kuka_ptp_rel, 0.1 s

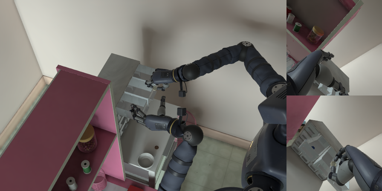R joints 68 56 -66 115 38 -65 46, 601 -216 327, 32 -7 -95, 92 25 29, 8, tips 18 30 107, 18 62 108, 6 45 65, -10 42 57, -22 42 52. L joints 64 21 -40 130 19 -95 132, 537 20 558, 57 -80 -21, -79 -60 11, 96, tips 15 12 123, 21 -106 124, 4 -106 125, -13 -107 122, -28 -104 102. Torso joints 739. Camera 251 729 1663, 23 -54 -81, -93 -37 -2

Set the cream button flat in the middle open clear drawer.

R: PTP_REL {A1 1.66, A2 -2.94, A3 -0.18, A4 -6.55, A5 5.41, A6 -0.24, A7 -5.43}
R: GRIP(0.0)
L: PTP_REL {A1 -0.01, A2 0.00, A3 -0.01, A4 -0.06, A5 0.00, A6 0.05, A7 -0.01}
